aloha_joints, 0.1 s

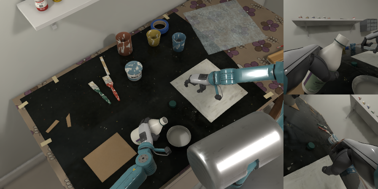R joints 105 68 -124 100 -134 13 -142, 568 -345 90, 27 1 -96, 85 46 24, 31, tips 15 15 124, 15 79 126, 6 43 74. L joints 58 29 -83 108 -16 -43 112, 512 -56 107, 28 -67 -69, -90 7 -43, 36, tips 15 -17 122, 21 -71 122, 3 -66 127. Torso joints 259. Camera 9 305 1222, 49 -31 -81, -60 -80 -6
[1.013, 0.498, -1.456, 1.893, -0.280, -0.758, 1.954, 0.38, 0.015, -0.017, 0.122, 0.021, -0.071, 0.122, 0.003, -0.066, 0.127, 1.825, 1.195, -2.163, 1.750, -2.342, 0.231, -2.479, 0.32, 0.015, 0.015, 0.124, 0.015, 0.079, 0.126, 0.006, 0.043, 0.074, 0.259]

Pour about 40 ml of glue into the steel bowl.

[1.008, 0.602, -1.380, 1.878, -0.204, -0.595, 2.065, 0.23, 0.020, -0.062, 0.107, 0.020, -0.054, 0.119, 0.005, -0.042, 0.117, 1.828, 1.198, -2.164, 1.753, -2.341, 0.233, -2.481, 0.32, 0.015, 0.016, 0.124, 0.015, 0.079, 0.126, 0.006, 0.043, 0.074, 0.258]
